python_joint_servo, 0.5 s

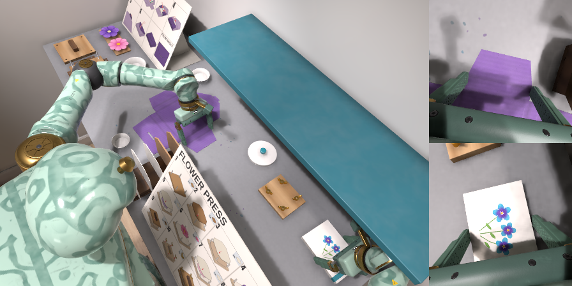R joints 101 45 -94 59 -91 89 -102, 650 -312 17, 4 42 -91, 100 -8 0, 108. L joints 98 56 -90 96 -104 85 -75, 554 255 17, 1 -34 -94, -100 -5 1, 110. Torso joints 190. Base. Camera 217 -250 870, 36 43 -83, 81 -58 5
right.servo_j([1.766, 0.780, -1.645, 1.026, -1.583, 1.553, -1.786])
right.gripper.move(0.108)
left.servo_j([1.718, 0.984, -1.566, 1.670, -1.809, 1.491, -1.317])
left.gripper.move(0.110)
torso.move(0.190)
base.move(0.000, 0.000, 0.000)

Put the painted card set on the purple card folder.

right.servo_j([1.773, 0.786, -1.646, 1.037, -1.585, 1.557, -1.781])
right.gripper.move(0.095)
left.servo_j([1.709, 0.986, -1.567, 1.665, -1.806, 1.483, -1.328])
